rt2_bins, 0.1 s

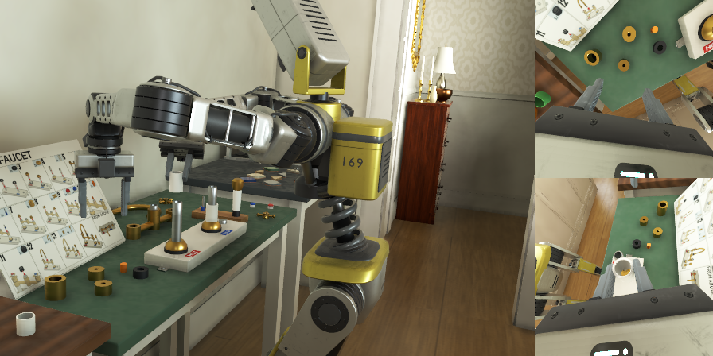R 380 36 208, -23 70 -67, 95 31 0, 31. L 391 319 181, 0 0 -100, -74 -68 0, 70. Base. Camera -290 1269 502, 32 -92 -20, -94 -34 6

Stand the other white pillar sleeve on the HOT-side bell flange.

0 122 138 130 128 128 139 255 128 128 128 128 128 128 93 128 128 128
